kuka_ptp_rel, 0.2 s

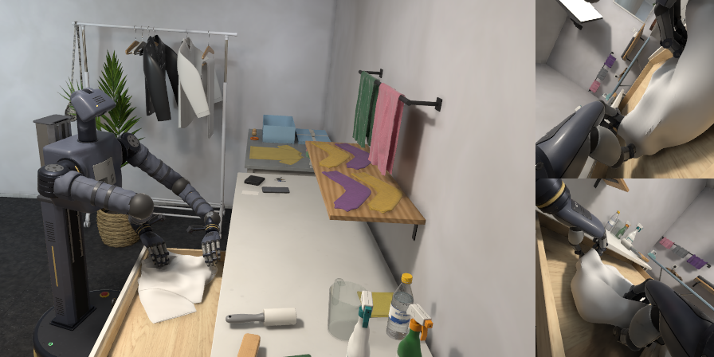R joints 82 -6 -132 113 44 -118 162, 412 -64 49, 36 -21 -91, 78 -47 42, 34, tips 13 21 124, 21 70 125, 4 70 125, -13 69 121, -27 72 110. L joints 40 30 -58 80 114 -29 -89, 602 -7 57, 41 -46 -79, -9 84 -54, 27, tips 15 -26 124, 21 -68 125, 4 -68 125, -13 -68 122, -27 -70 109. Torso joints 590. Base. Camera 1241 -1497 1042, -25 90 -35, 95 29 6

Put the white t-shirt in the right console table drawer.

R: PTP_REL {A1 0.97, A2 -0.76, A3 -0.51, A4 -0.01, A5 1.23, A6 1.34, A7 0.76}
R: GRIP(40.9)
R: SET_thumb({thumb_x 2.0, thumb_y 1.7, thumb_z 1.3})
R: SET_index({index_x 0.0, index_y 0.7, index_z 0.6})
R: SET_middle({middle_x 0.0, middle_y 2.9, middle_z -0.1})
R: SET_ring({ring_x 0.0, ring_y 3.2, ring_z 0.1})
R: SET_little({little_x 0.1, little_y 2.3, little_z 0.0})
L: PTP_REL {A1 0.04, A2 0.04, A3 -0.02, A4 0.06, A5 -0.03, A6 0.01, A7 0.09}
L: GRIP(35.3)
L: SET_thumb({thumb_x -0.1, thumb_y 2.8, thumb_z -0.5})
L: SET_index({index_x 0.1, index_y -3.1, index_z 0.0})
L: SET_middle({middle_x -0.1, middle_y -3.1, middle_z 0.0})
L: SET_ring({ring_x 0.0, ring_y -2.8, ring_z 0.0})
L: SET_little({little_x -0.1, little_y -2.8, little_z 0.0})
